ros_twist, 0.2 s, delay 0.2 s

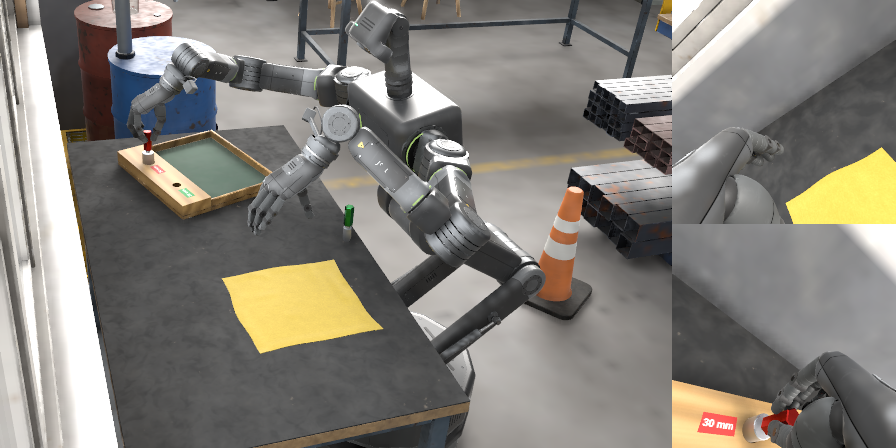R 605 -306 114, 4 -1 -100, 99 -10 4, 9, tips 15 35 124, 20 56 125, 4 62 125, -12 55 122, -27 57 109. L 505 322 221, 0 0 -100, -100 0 0, 96, tips 15 12 123, 21 -106 124, 4 -106 125, -13 -107 122, -28 -104 102. Base. Camera 1064 1587 1074, -40 -75 -53, -90 43 8

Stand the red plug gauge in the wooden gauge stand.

right_twist: {linear: {x: 0.001, y: -0.003, z: -0.051}, angular: {x: 0.00, y: 0.00, z: 0.00}}
right_gripper: {position: 0.000}
right_thumb: {thumb_x: 0.000, thumb_y: -0.015, thumb_z: 0.010}
right_index: {index_x: 0.001, index_y: 0.006, index_z: 0.000}
right_middle: {middle_x: 0.002, middle_y: 0.008, middle_z: 0.008}
right_ring: {ring_x: 0.000, ring_y: 0.000, ring_z: 0.000}
right_little: {little_x: 0.000, little_y: 0.000, little_z: 0.000}
left_twist: {linear: {x: 0.000, y: 0.000, z: 0.000}, angular: {x: 0.00, y: 0.00, z: 0.00}}
left_gripper: {position: 0.096}
left_thumb: {thumb_x: 0.000, thumb_y: 0.000, thumb_z: 0.000}
left_index: {index_x: 0.000, index_y: 0.000, index_z: 0.000}
left_middle: {middle_x: 0.000, middle_y: 0.000, middle_z: 0.000}
left_ring: {ring_x: 0.000, ring_y: 0.000, ring_z: 0.000}
left_little: {little_x: 0.000, little_y: 0.000, little_z: 0.000}
cmd_vel: {linear: {x: 0.000, y: 0.000}, angular: {z: 0.00}}
